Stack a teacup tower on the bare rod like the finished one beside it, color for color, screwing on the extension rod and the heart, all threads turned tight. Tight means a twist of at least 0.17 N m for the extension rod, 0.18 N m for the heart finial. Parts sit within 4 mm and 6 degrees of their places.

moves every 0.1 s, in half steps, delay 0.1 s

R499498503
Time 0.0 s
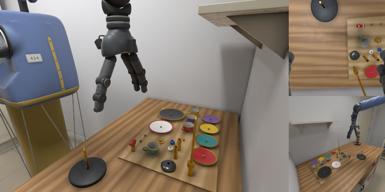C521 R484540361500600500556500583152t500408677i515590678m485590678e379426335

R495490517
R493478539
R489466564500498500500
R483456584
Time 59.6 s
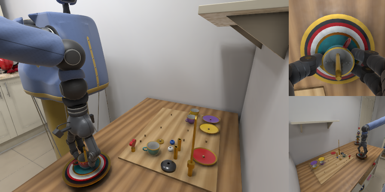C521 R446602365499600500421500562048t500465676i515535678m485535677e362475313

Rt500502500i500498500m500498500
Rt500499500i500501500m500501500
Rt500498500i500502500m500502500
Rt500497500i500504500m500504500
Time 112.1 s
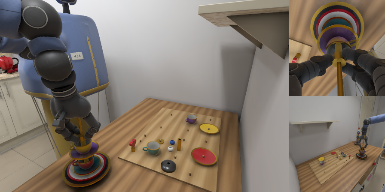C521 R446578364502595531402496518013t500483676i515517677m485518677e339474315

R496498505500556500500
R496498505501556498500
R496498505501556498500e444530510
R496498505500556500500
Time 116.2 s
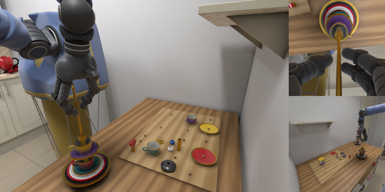C521 R446549366477596515445500416017t500480677i515519678m485519678e363443323

R488466506488430476500m500501500e460480512
R488468503492432474500e441498504
R489468501494432475500
R493470499499438479500
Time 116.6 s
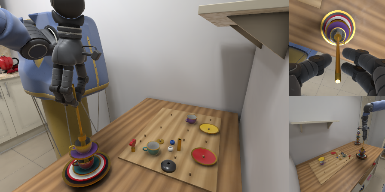C521 R444543366492600500495500400018t500479677i515519678m485520678e352440325

R496474499501444486500e444522497
R497480500502454491500e459500506
R500484503501466496500t500505500i500496500m500496500e472482513
R500488503500482497500i500495500m500495500e484488510
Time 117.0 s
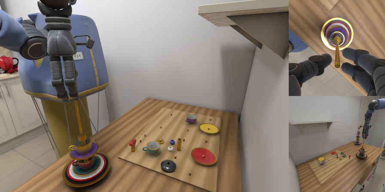C521 R443539365500600500529500404016t500480677i515519678m485519678e343439327

Rt500506500
R499498502500500500500t500506500i500495500m500495500
Rt500505500i500495500m500495500
Rt500506500i500495500m500495500
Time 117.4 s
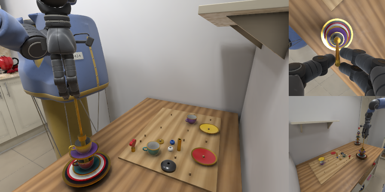C521 R443538365500600500532500405003t500487677i515512678m485513678e343439327

Rt500501500i500495500m500495500
Rt500502499i500499500m500498500
Rt500509496i500494497m500495498
Rt500515493i500489495m500492496
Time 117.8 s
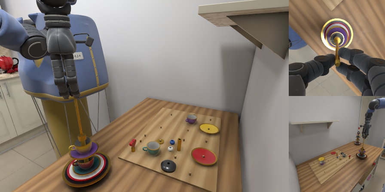C521 R443538365500600500532500405000t500489677i515511679m485509678e343439327

Rt500510495i500492496m500495497
R500496503500504500500t500511495i500491496m500497498
R499496504500524500500t500512494i500489495m500496498
R498496506500548500500t500514493i500487494m500495497
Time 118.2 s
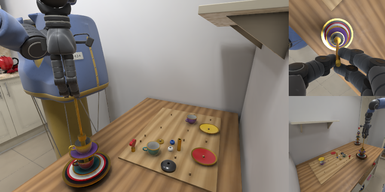C521 R443538365500600500525500403000t500490676i515511678m485504675e343439327

R499496507500572500500t500516492i500486494m500494497e498504499
R501496508500586500500t500518491i500484493m500493497
R501496508500592500500t500519491m500492497
R501496508500594500500t500518491e501504498
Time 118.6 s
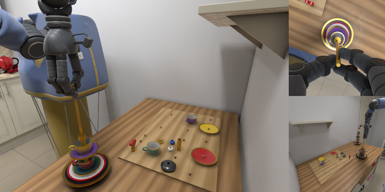C521 R444539366500600500466500406000t500492676i515510678m485503675e344440327

R502496507499594502500i500483493
R502496507499594502500e503500500
R502496507500594500500
R503496505500594500500e500506497
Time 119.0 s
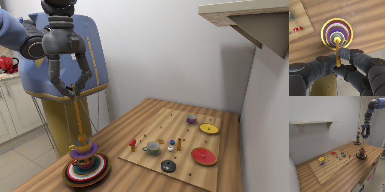C521 R445539367500600500413500451000t500491676i515510678m485502675e345439327

R503496505500594500500
R503496505500594500500e501506496
R505496504500596500500
R505496504500598500500e500506497
